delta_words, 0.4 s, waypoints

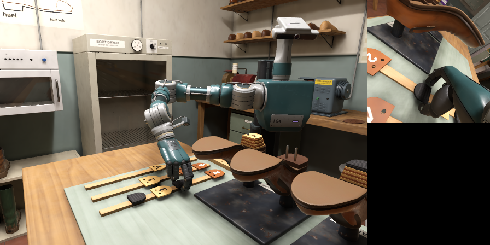R -10 354 682, 1 100 -2, 57 -2 -82, 53, tips 15 13 125, 23 80 126, 6 81 125, -10 40 66, -22 39 59. Base. Camera 1208, 0 23 97, 100 -1 0

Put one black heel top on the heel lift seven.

R down 5 away 1 tipaway 0 close 1t500502500i500498500m500499500r500500499l500500500 B500500500
